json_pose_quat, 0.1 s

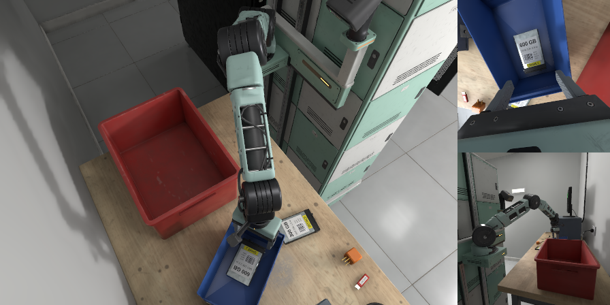R 588 423 136, 7 5 -100, 49 -87 -1, 86. Camera 763 626 1001, -25 -46 -85, -85 52 -3
{"arm": {"position": [0.588, 0.423, 0.136], "rotation": [0.014, -0.967, -0.252, -0.041], "gripper": 0.086}}

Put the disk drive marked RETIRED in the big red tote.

{"arm": {"position": [0.548, 0.415, 0.165], "rotation": [0.012, -0.983, -0.180, -0.031], "gripper": 0.110}}
